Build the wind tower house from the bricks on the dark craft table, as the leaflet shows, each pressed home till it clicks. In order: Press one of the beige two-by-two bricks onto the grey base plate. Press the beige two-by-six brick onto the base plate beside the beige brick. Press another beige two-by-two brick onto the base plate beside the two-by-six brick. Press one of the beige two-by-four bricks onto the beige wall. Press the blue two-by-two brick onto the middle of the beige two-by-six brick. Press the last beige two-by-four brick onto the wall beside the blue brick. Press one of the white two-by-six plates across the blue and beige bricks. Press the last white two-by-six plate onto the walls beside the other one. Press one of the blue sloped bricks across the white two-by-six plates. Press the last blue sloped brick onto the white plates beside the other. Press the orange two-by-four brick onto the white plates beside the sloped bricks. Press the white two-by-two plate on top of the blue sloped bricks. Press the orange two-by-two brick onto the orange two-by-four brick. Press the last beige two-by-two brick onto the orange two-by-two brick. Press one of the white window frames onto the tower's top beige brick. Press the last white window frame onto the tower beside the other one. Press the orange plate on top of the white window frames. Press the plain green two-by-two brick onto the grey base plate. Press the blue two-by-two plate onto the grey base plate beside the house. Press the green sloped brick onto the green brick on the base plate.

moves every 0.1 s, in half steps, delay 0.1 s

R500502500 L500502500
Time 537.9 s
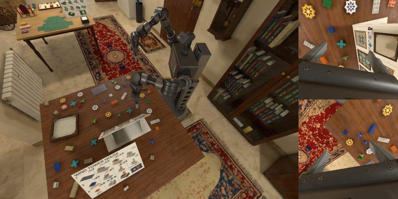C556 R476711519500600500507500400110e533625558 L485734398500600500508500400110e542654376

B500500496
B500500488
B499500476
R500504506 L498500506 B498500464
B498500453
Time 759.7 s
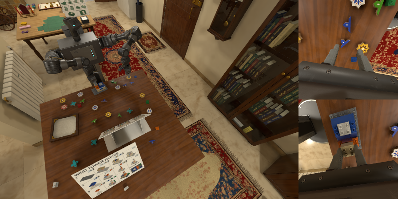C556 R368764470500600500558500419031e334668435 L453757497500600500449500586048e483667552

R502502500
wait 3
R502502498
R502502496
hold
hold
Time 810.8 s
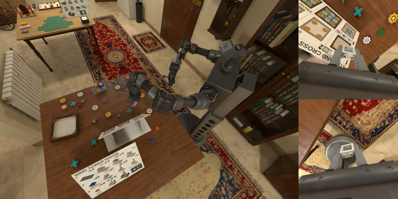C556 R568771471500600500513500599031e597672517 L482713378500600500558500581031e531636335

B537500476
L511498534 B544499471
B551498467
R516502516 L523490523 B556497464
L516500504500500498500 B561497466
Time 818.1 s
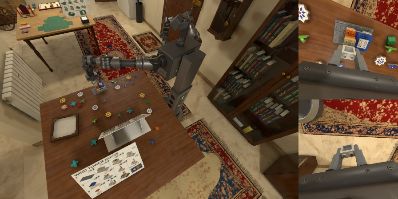C556 R563752652500600500429500571031e614659631 L370759468500600500581500559031e425671449

L500506502
L500508502
L500512502
L500518502
L500522502e502516502
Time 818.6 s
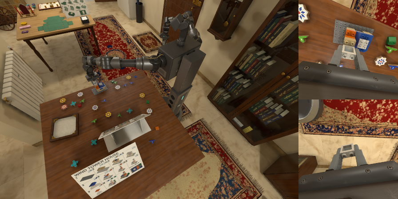C556 R563752652500600500429500571031e614659631 L370760468499600500581500559031e425672449

L498520502
hold
hold
L498522502500500498500
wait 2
L498512502
L498506502500500498510
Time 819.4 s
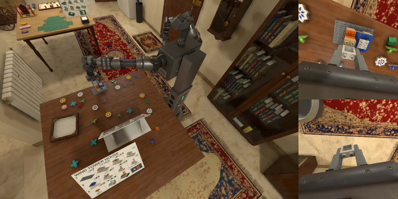C556 R563752652500600500429500571031e614659631 L370760468499600500581500559031e425674449

L498504502
L500504502
hold
L502494502
L500472502
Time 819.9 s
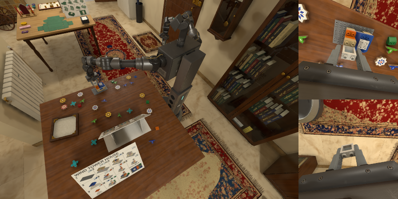C556 R563752652500600500429500571031e614659631 L370761468500600500581500559041e425673449

L498444502
L498416502
L500398502
L502390506
L506392512
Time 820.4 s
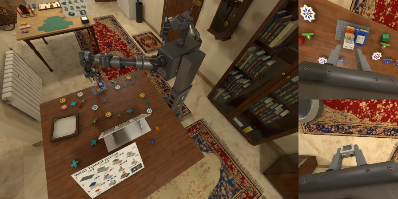C556 R563752652500600500429500571031e614659631 L370745468500600501581500559041e426665448

L513398528
L523406545
L532420567
L542440581
L544460589
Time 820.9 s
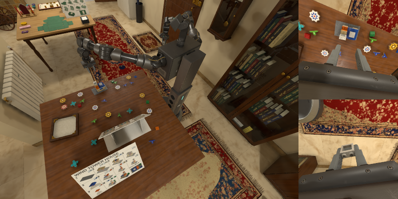C556 R563752652500600500429500571031e614659631 L373722474500600501581500559041e429648452

L542474585
L532484569
L523490549
L511498524
L506502510500500500500
